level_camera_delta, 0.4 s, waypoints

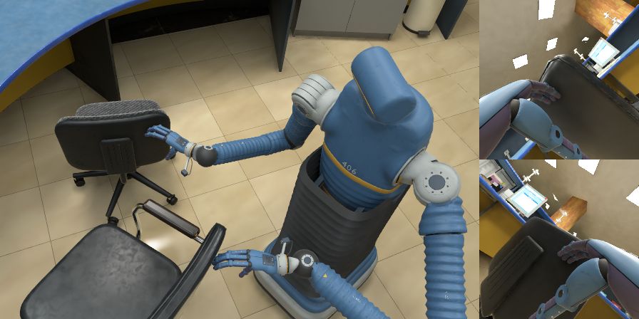R -221 1469 1242, -67 65 35, -57 -76 31, 116, tips 15 -27 139, 23 111 142, 6 111 142, -10 111 137. L 79 1310 626, -77 63 -3, 63 77 3, 116, tips 15 27 139, 21 -108 143, 6 -111 142, -11 -112 137. Camera 2123, 7 77 63, 100 -8 0

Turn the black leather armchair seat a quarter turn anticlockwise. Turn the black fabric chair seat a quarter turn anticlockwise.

R548498552500501499500t500500500i500500500r499501500 L498500580499502498500t500500500i504494499m500500500r500500500
